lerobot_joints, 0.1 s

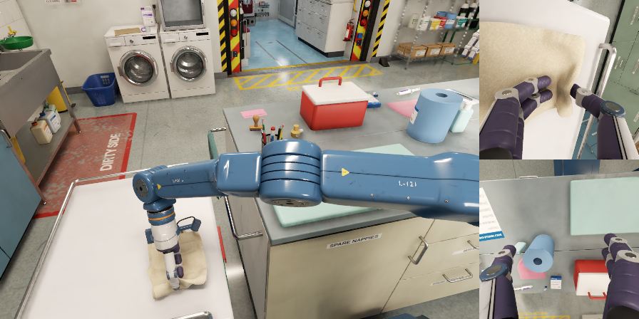R joints 162 0 76 0 -85 -90, 547 -225 422, 0 0 -100, 0 100 0, 126, tips 0 -75 146, 12 74 147, -12 74 147. L joints 128 74 44 -59 -84 -42, 252 769 66, -44 -3 -90, -90 -6 44, 23, tips 0 22 145, 12 -20 147, -12 -17 146. Torso joints 783. Camera -136 678 676, 79 -15 -59, -21 -98 -3
{"right_j1.pos": 161.8, "right_j2.pos": 0.0, "right_j3.pos": 76.4, "right_j4.pos": 0.0, "right_j5.pos": -84.5, "right_j6.pos": -90.0, "right_grip.pos": 100, "right_thumb_x.pos": 0.0, "right_thumb_y.pos": -74.9, "right_thumb_z.pos": 145.6, "right_index_x.pos": 11.5, "right_index_y.pos": 73.6, "right_index_z.pos": 146.7, "right_middle_x.pos": -11.5, "right_middle_y.pos": 73.7, "right_middle_z.pos": 146.7, "left_j1.pos": 128.3, "left_j2.pos": 74.3, "left_j3.pos": 43.5, "left_j4.pos": -58.9, "left_j5.pos": -83.6, "left_j6.pos": -41.5, "left_grip.pos": 18, "left_thumb_x.pos": 0.0, "left_thumb_y.pos": 21.6, "left_thumb_z.pos": 145.2, "left_index_x.pos": 11.5, "left_index_y.pos": -20.0, "left_index_z.pos": 146.6, "left_middle_x.pos": -11.5, "left_middle_y.pos": -17.3, "left_middle_z.pos": 146.4, "t1.pos": 782.6}

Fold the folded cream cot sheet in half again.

{"right_j1.pos": 161.8, "right_j2.pos": 0.0, "right_j3.pos": 76.4, "right_j4.pos": 0.0, "right_j5.pos": -84.6, "right_j6.pos": -90.0, "right_grip.pos": 100, "right_thumb_x.pos": 0.0, "right_thumb_y.pos": -74.9, "right_thumb_z.pos": 145.6, "right_index_x.pos": 11.5, "right_index_y.pos": 73.6, "right_index_z.pos": 146.8, "right_middle_x.pos": -11.5, "right_middle_y.pos": 73.6, "right_middle_z.pos": 146.8, "left_j1.pos": 127.7, "left_j2.pos": 74.2, "left_j3.pos": 43.4, "left_j4.pos": -59.2, "left_j5.pos": -84.2, "left_j6.pos": -41.5, "left_grip.pos": 33, "left_thumb_x.pos": 0.0, "left_thumb_y.pos": 29.7, "left_thumb_z.pos": 145.1, "left_index_x.pos": 11.5, "left_index_y.pos": -28.6, "left_index_z.pos": 146.4, "left_middle_x.pos": -11.5, "left_middle_y.pos": -28.7, "left_middle_z.pos": 146.3, "t1.pos": 782.6}
